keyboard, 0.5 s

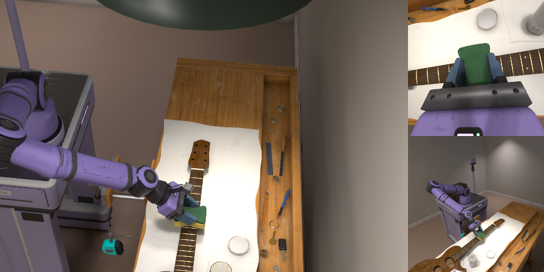R 9 1390 1064, 76 64 -7, -10 1 -99, 46. Camera 1484, 2 71 71, 100 -3 0

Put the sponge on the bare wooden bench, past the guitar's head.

> d3 w32 x2
